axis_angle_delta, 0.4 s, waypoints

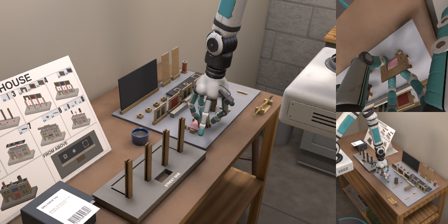R 449 -41 62, 9 0 -100, 100 2 9, 35, tips 0 -25 146, 113 -37 129, 15 20 147, -15 20 147, -112 -36 130. Base. Camera -16 952 690, 45 -74 -49, -84 -54 4

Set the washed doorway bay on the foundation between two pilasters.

position: 0.0 -0.1 0.3; rotation: -0.35 -0.93 -0.11 0.1; gripper: 3.5; thumb: 0.0 0.0 0.0; index: -0.1 0.0 0.0; middle: 0.0 -0.1 0.0; ring: 0.0 0.0 0.0; little: 0.0 -0.1 -0.1
base: 0.0 0.0 0.0
